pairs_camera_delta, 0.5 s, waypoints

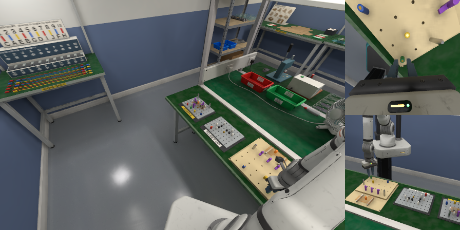R 482 365 685, -1 70 71, 100 -1 1, 23. Base. Camera 1551, 0 -70 -72

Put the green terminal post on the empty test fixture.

position x=+0 y=+13 z=+16 | base forward=+0 left=+0 turn_left=+0.0
